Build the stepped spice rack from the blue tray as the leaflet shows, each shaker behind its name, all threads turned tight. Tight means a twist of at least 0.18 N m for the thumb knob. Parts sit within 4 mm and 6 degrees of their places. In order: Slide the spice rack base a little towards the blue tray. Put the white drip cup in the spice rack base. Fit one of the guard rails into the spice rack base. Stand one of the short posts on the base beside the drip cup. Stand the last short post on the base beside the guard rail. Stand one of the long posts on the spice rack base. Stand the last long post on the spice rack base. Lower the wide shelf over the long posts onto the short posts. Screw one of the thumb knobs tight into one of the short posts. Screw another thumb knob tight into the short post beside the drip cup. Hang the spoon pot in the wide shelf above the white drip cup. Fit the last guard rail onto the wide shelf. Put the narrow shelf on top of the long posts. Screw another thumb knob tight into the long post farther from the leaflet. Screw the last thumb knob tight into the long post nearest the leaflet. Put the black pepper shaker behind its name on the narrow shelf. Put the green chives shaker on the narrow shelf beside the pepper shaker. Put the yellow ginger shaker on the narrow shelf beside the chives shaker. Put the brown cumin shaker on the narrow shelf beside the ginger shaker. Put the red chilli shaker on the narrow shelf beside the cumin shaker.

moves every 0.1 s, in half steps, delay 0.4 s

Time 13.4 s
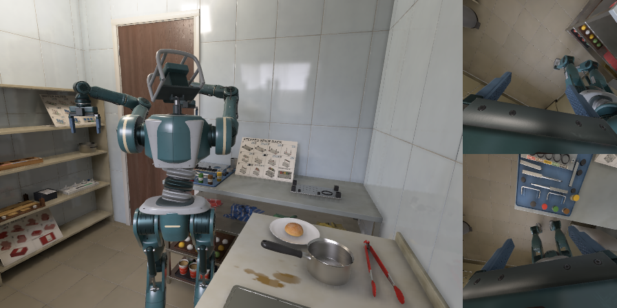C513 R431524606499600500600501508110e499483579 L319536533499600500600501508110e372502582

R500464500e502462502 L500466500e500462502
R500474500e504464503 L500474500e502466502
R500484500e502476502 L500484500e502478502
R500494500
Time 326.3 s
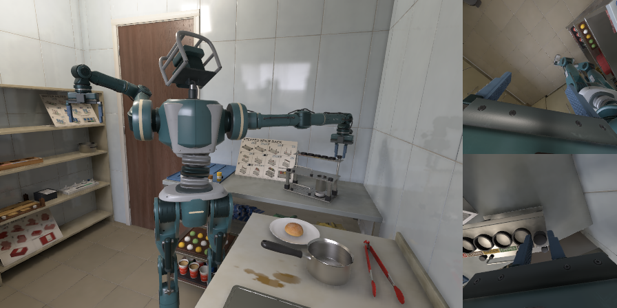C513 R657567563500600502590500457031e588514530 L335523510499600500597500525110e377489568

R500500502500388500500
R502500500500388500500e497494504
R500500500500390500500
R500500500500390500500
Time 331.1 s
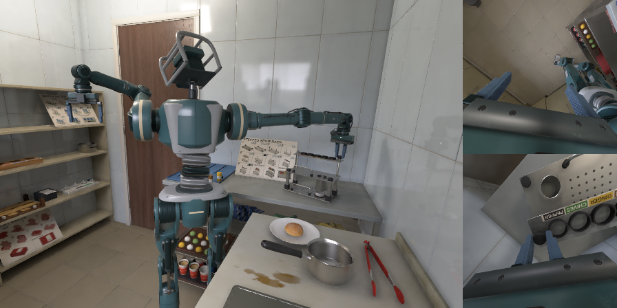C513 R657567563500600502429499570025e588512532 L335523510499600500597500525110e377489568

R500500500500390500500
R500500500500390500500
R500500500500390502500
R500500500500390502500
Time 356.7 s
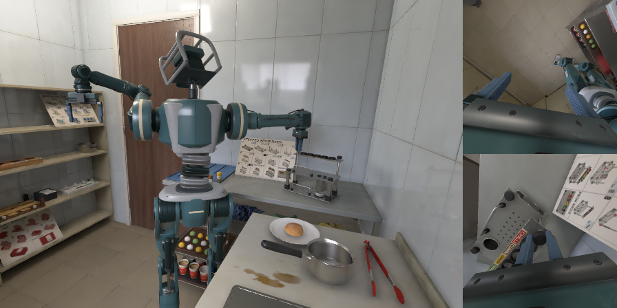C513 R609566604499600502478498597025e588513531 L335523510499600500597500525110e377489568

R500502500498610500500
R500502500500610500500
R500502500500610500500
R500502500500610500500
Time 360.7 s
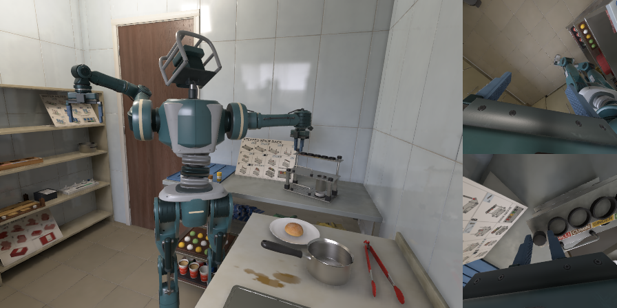C513 R609566604500600502576501435031e588513531 L335523510499600500597500525110e377489568

R500500500500390500500
R500500500500390500500
R500500500500390500500e501506504
R500500500500390500500
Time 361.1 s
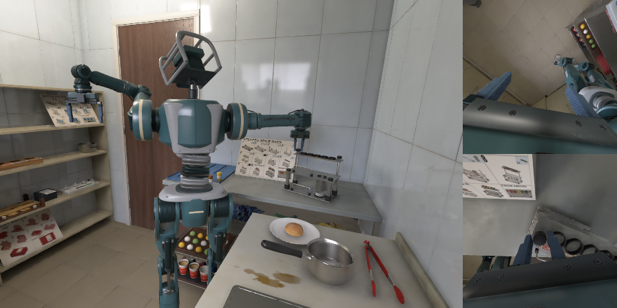C513 R609566604499600502599500511031e588513531 L335523510499600500597500525110e377489568

R500500500500388500500
R500500500500388500500
R500500500500390500500
R500500500500390500500
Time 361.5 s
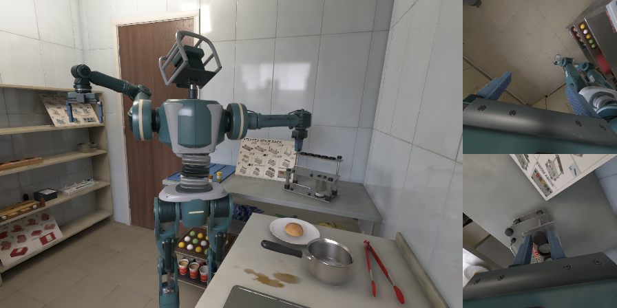C513 R609566604499600502560499580031e588514531 L335523510499600500597500525110e377489568

R500500500500390500500e500506498
R500500500500390500500
R500500500500388500500
R500500500500396500500
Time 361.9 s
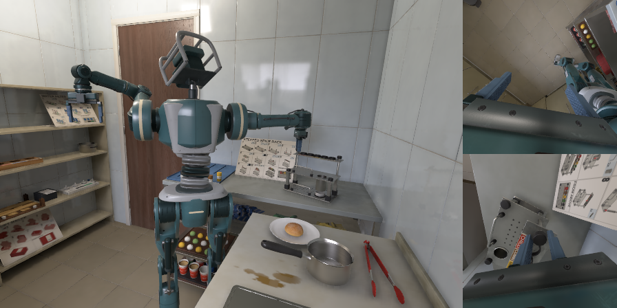C513 R609566604499600501481499598031e588513531 L335523510499600500597500525110e377489568

R500500500500436500500
R500500500500476500500
hold
hold
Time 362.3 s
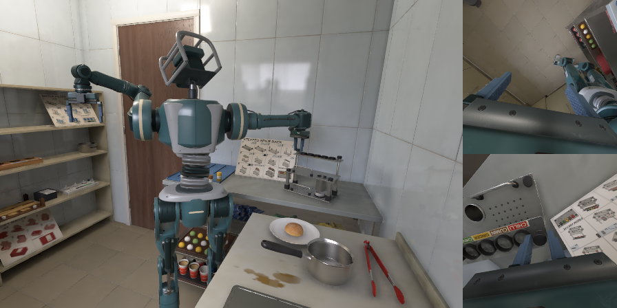C513 R609566604500600501416499554031e588514531 L335523510499600500597500525110e377489568

R500500500500548500488
R500500500500592500500
R500500500500610500500e500506498
R500500500500610500500
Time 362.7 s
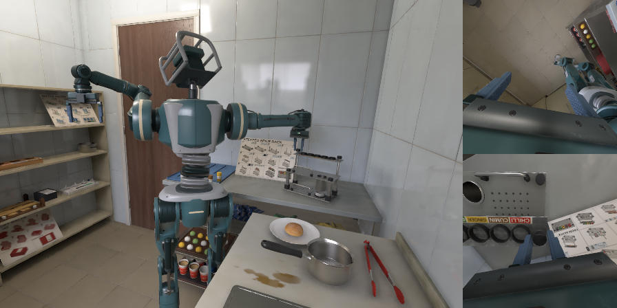C513 R609566604500600501411499545031e588514531 L335523510499600500597500525110e377489568

R500500500500610500500
R500500500500612498500
R500500500500612498490
R500500500500610500500
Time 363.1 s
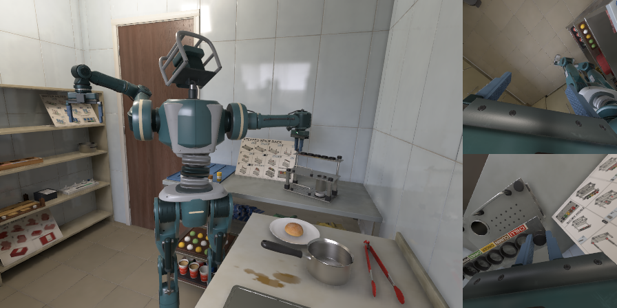C513 R609566604499600501465498594025e588514531 L335523510499600500597501525110e377489568

R500500500500610500500
R500500500500612500500e501504504
R500500500500612500500
R500500500500610500500
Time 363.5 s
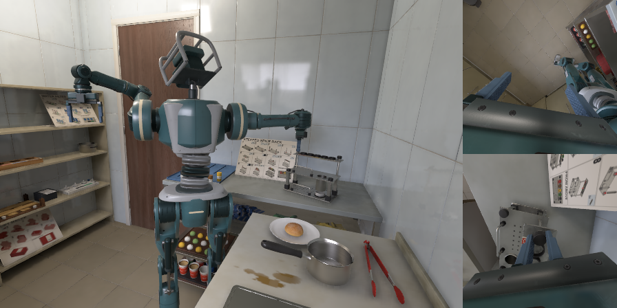C513 R609566604500600502554499584025e588513531 L335523510499600500597501525110e377489568

R500500500500610500500
R500500500500610500500
R500500500500612500500
R500500500500612500500e500502500
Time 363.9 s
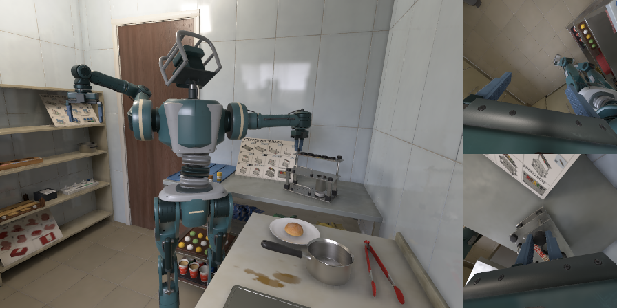C513 R609566604500600502596500528025e588514531 L335523510499600500597501525110e377489568

R500500500500610500500
R500500500500610500500
R500500500500612500500
R500500500500612500500e500504498
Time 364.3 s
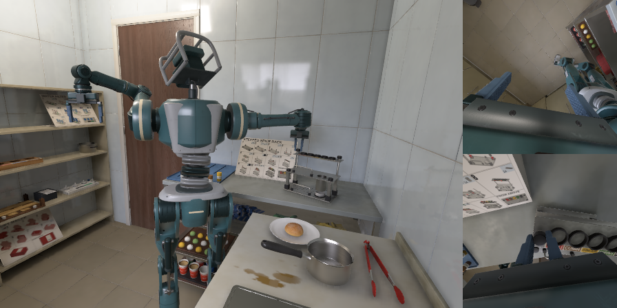C513 R609567604500600502585501448025e588513531 L335523510499600500597500525110e377489568

R500500500500610500500
R500500500500610500500
R500500500500610500500
R500500500500610500500
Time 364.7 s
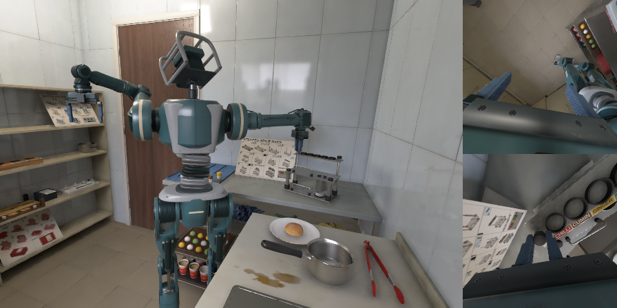C513 R609567604500600502520502402025e588513531 L335523510499600500597500525110e377489568

R500500500500612500500
R500500500500612500500e500506498
R500500500500610500500
R500500500500602500500
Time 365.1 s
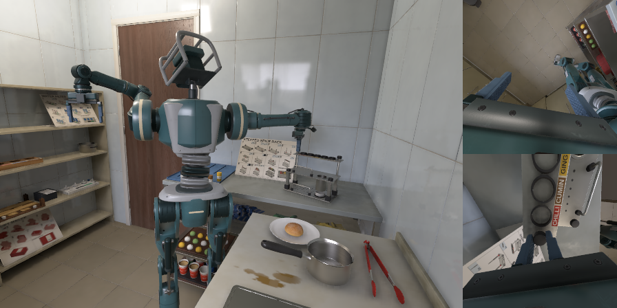C513 R609567604499600502442501418025e588513531 L335523510499600500597500525110e377489568

R500500500500566500500
hold
R500500500500504500500
hold
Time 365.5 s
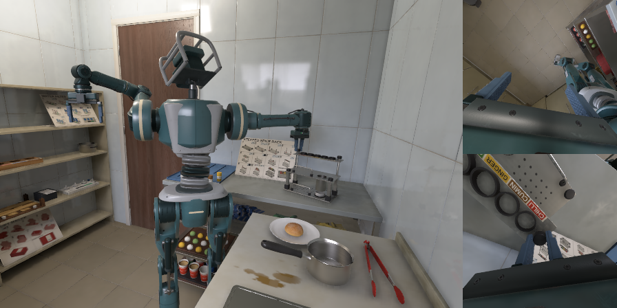C513 R609567604499600502401500485025e588513531 L335523510499600500597500525110e377489568

hold
R500500500500454500510
R500500500500408500506
R500500500500390500500
R500498500500390500500
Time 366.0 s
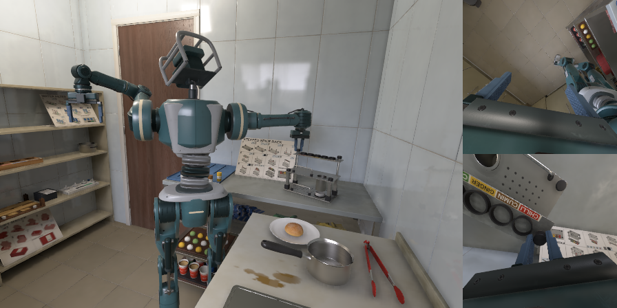C513 R609567604500600502400500496025e588513531 L335523510499600500597500525110e377489568

R500498500500390500500
R500500500500390500500e502510502
R500500500500390500500
R500500502500388500500
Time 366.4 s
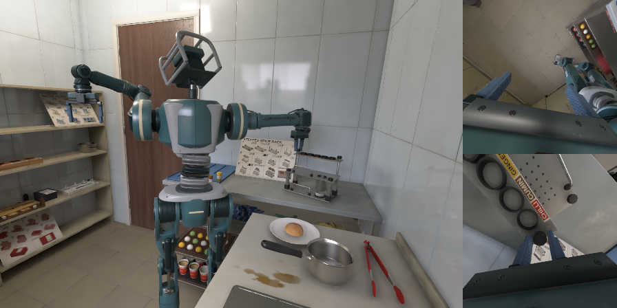C513 R609567604500600502422501437031e588513531 L335523510499600500597500525110e377489568

R500502500498388500500
R500500500500390500500
R500500500500390500500
R500500500500390500500
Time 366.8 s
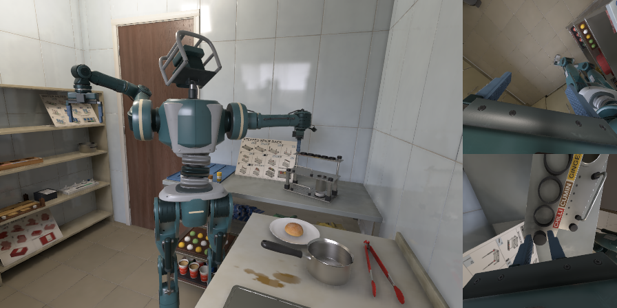C513 R609566604500600502493502400031e588514531 L335523510499600500597501525110e377489568

R500500500500390500500
R500500500500390500500e501506504
R500500500500388500500
R500500500500388500500
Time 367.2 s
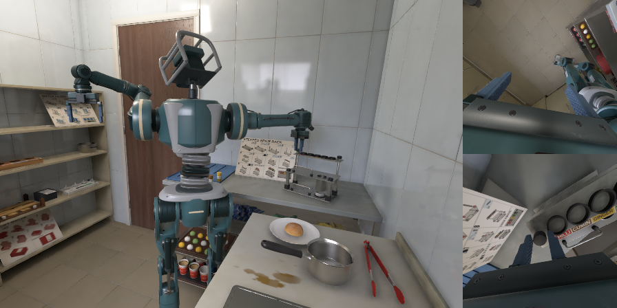C513 R609567604500600502568501427031e588513531 L335523510499600500597500525110e377489568

R500500500498390500500
R500500500498390500500
R500500500500390500500
R500500500500390500500e500504498
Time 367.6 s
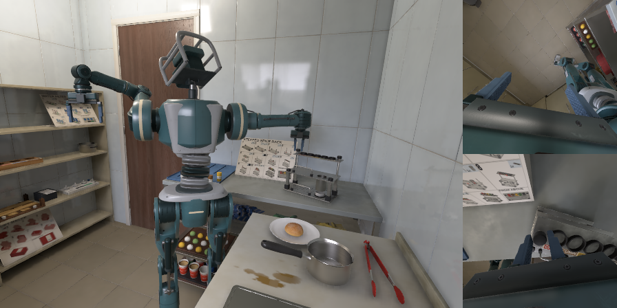C513 R609567604500600502600500501031e588514531 L335523510499600500597501525110e377489568

R500500500500390500500
R500500500500388502500
R500500500500388500500
R500500500500390500500
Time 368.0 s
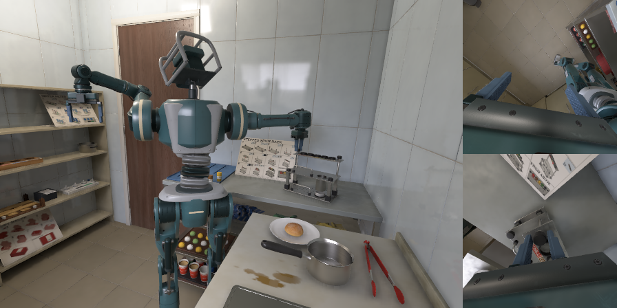C513 R609566604500600501568499574031e588514531 L335523510499600500597501525110e377489568

R500500500500390500500e500504498
R500500500500390500500
R500500500500390500500
R500500500500396500500
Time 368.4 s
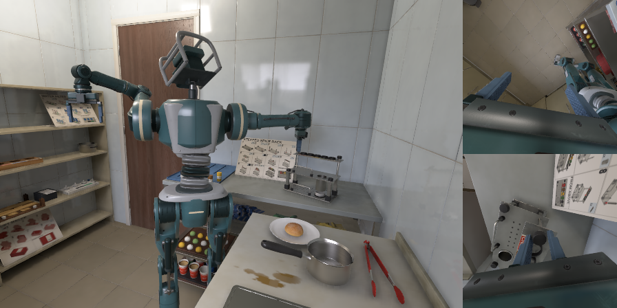C513 R609567604500600501492499600031e588513531 L335523510499600500597501525110e377489568

R500500500500434500500
hold
hold
hold
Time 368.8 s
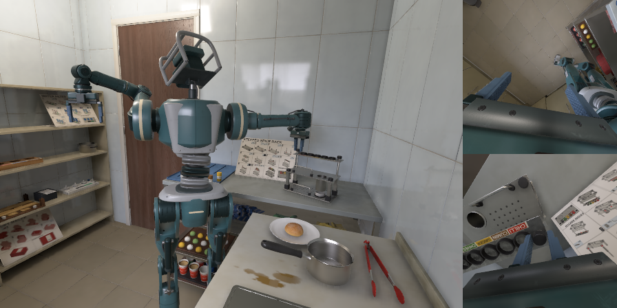C513 R609567604500600501422499562031e588514531 L335523510499600500597500525110e377489568

R500500500500546500488
R500500500500592500500e500508498
R500500500500608500500
R500500500500610500500
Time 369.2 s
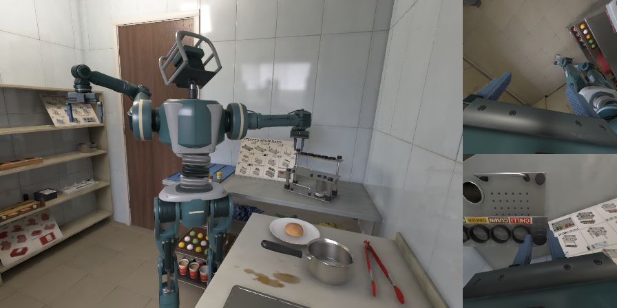C513 R609567604500600501411499546031e588514531 L335523510499600500597500525110e377489568

R500500500500610500500
R500500500500610500500
R500500500500612500490
R500500500500612500500
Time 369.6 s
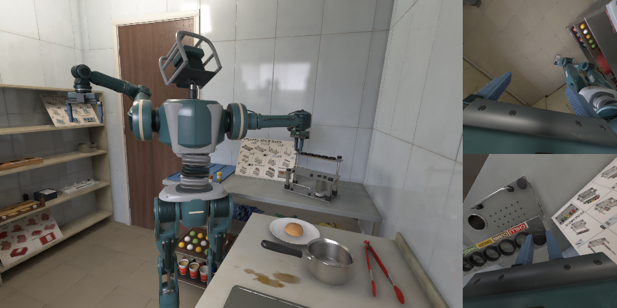C513 R609567604500600501456499590025e588514531 L335523510499600500597501525110e377489568

R500500500500610500500
R500500500500610500500e500504498
R500500500500610500500
R500500502500610500500
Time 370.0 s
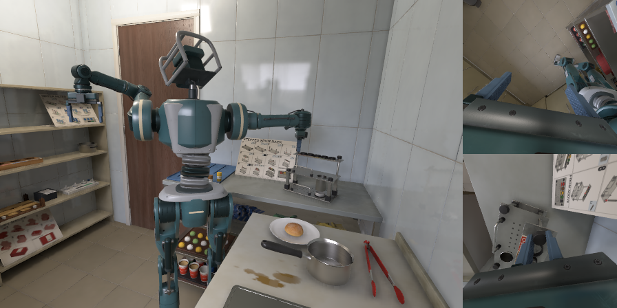C513 R609567604499600502536499593025e588513531 L335523510499600500597501525110e377489568

R500500500500612500500
R500500500500612500500
R500500500498610500500e500506500
R500500500498610500500
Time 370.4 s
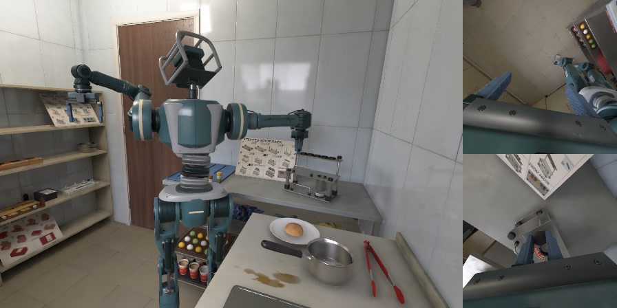C513 R609567604499600502593500538025e588514531 L335523510499600500597501525110e377489568

R500500500500610500500
R500500500500610498500
R500500500500612500500
R500500500500612500500
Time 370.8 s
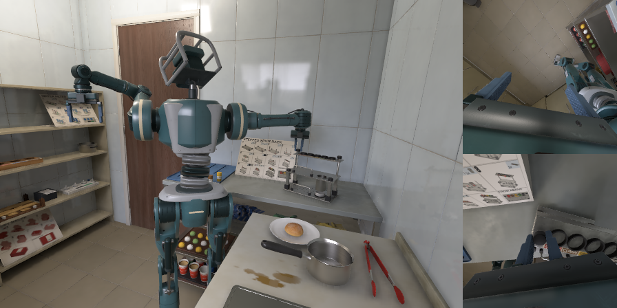C513 R609567604499600501586501448025e588514531 L335523510499600500597501525110e377489568

R500500500498610500500
R500500500498610500500e500504502
R500500500500610500500
R500500500500610500500
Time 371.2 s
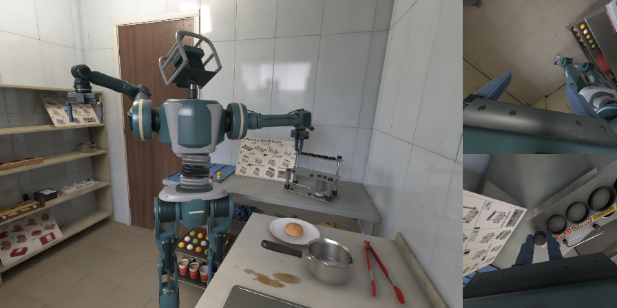C513 R609567604499600502530502405025e588513531 L335523510499600500597500525110e377489568

R500500500498612500500
R500500500500612500500
R500500500500610500500
R500500500500602500500e500504498
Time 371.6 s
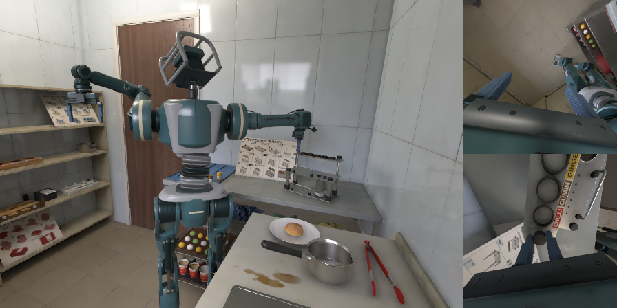C513 R609567604499600502451501413025e588513531 L335523510499600500597501525110e377489568

R500500500500566500500
hold
hold
hold
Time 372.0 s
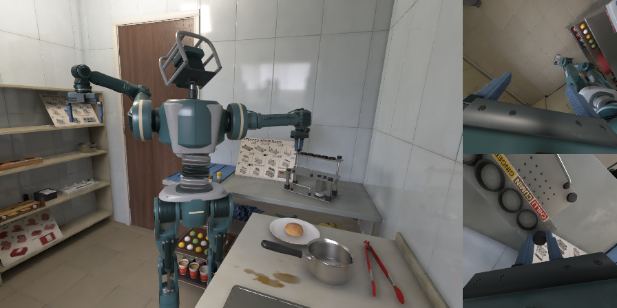C513 R609567604500600502403500476025e588513531 L335523510499600500597501525110e377489568

R500500500500454500510
R500500500500408500506
R500500500500390500500
R500500500500390500500
